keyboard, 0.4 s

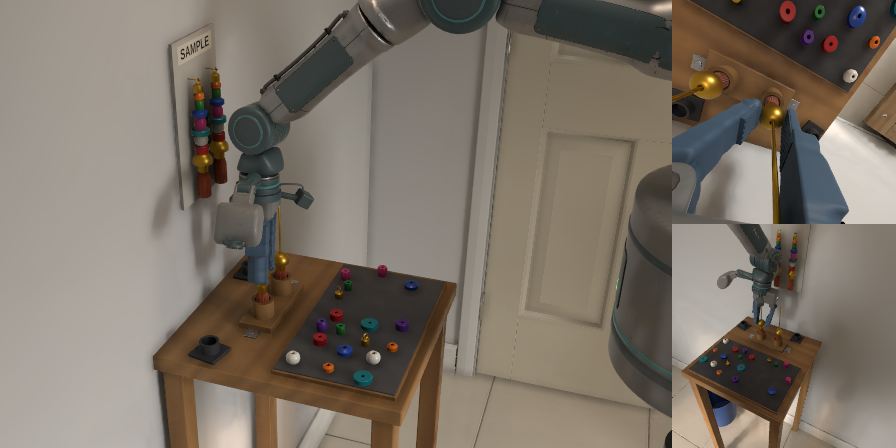R -118 713 1212, -2 99 -12, -15 -12 -98, 29. Base. Camera 1609, 0 45 89, 100 -1 0

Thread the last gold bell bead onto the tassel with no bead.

> z15
